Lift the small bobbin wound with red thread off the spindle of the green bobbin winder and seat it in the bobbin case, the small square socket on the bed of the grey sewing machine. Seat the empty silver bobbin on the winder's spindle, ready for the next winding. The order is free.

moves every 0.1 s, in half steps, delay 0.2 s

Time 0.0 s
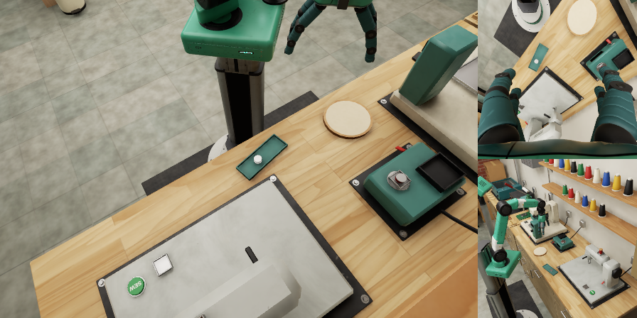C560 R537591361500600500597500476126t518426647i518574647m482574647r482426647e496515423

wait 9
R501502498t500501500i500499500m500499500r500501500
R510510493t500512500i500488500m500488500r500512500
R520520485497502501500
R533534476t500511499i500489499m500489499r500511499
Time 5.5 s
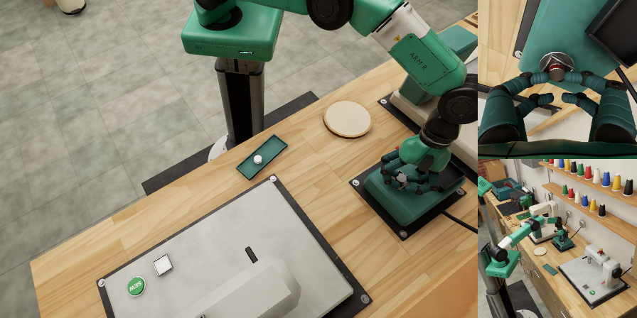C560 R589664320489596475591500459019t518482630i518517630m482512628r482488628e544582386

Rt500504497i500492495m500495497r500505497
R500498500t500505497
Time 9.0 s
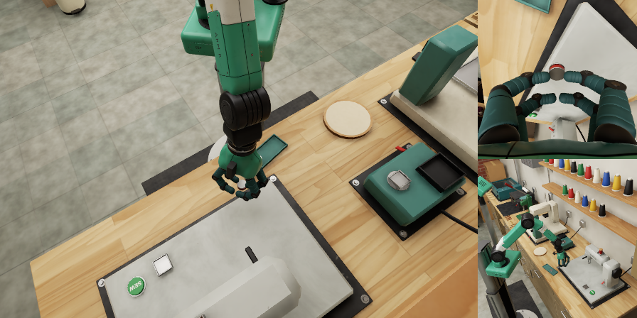C560 R485658316488596476589500454018t518483631i518517631m482510628r482490628e486541381

R402504444
R410502432499502502500
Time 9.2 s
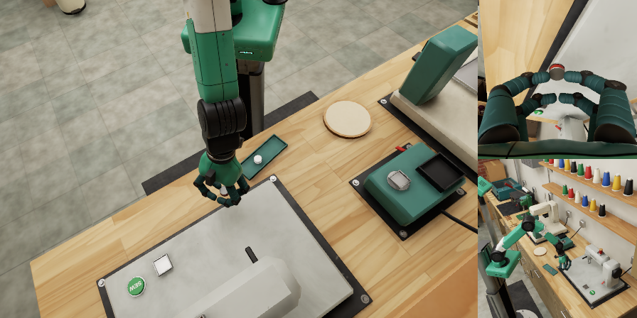C560 R474659312487596476588500453018t518483631i518517631m482509628r482491628e480543378

R417504422t500504498i500494497m500501501r500499501
R428504412
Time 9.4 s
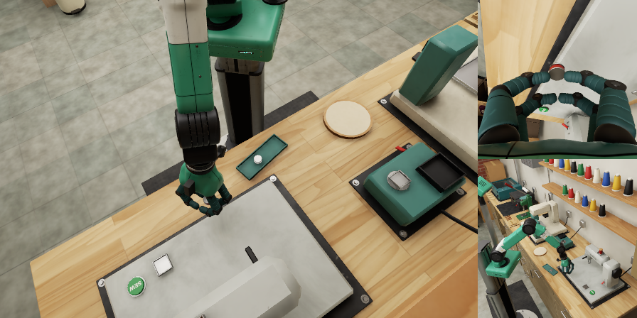C560 R464659307488596476588500453018t518483631i518517631m482509628r482491628e474546376

R437502407500502500500
R441502409t500503498
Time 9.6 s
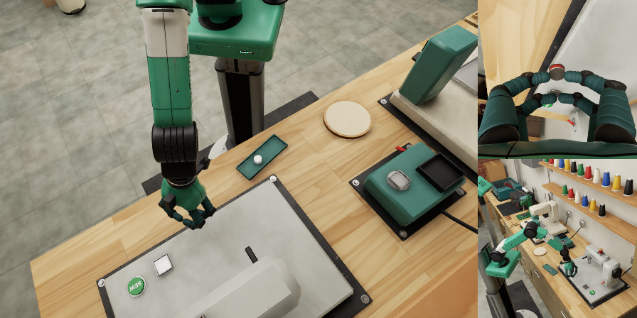C560 R455660299487596476588500452018t518483631i518517631m482509628r482491628e469551372

R446504416i500495497r500499500
R454506428m500501500
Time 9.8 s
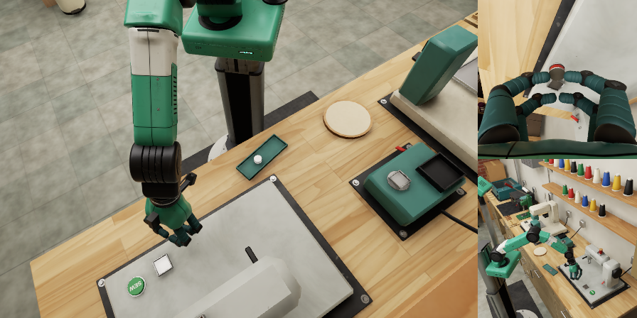C560 R449660289487596477587500451018t518483631i518517631m482509629r482491629e465559368

R467510447
R480510467497502501500
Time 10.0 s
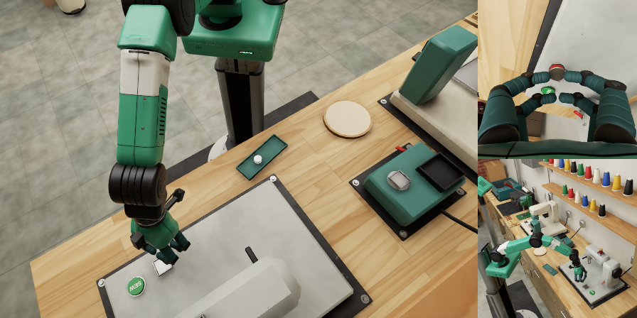C560 R443660281487597477587500451018t518483631i518517631m482509629r482490629e462569363

R491506485t500504498i500493497m500499499r500501499
Rr500502499
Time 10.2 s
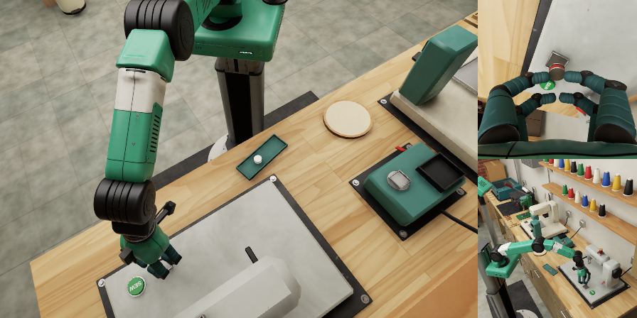C560 R439661275487597477587500451018t518483631i518517631m482510629r482490629e460579360

Rm500498499
Rt500505498
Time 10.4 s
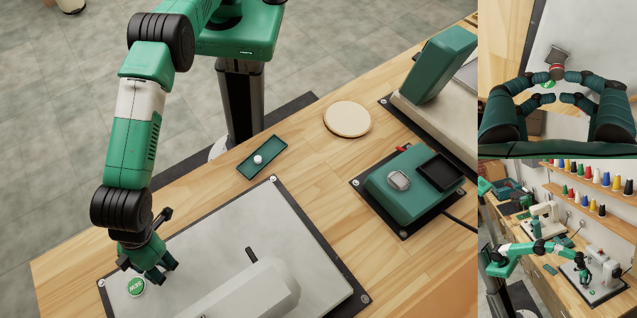C560 R438662273487596477587500450018t518483631i518517631m482510629r482490629e459582359

R499506497
R498522495
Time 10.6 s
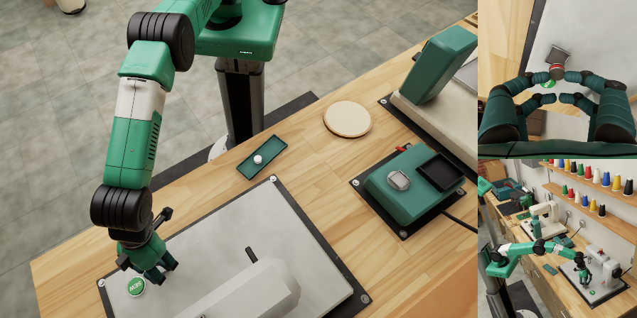C560 R438662273487596477587500450018t518483631i518517631m482509628r482491628e459582360

R498538495
R498544495t500504498i500494497m500501501r500499501
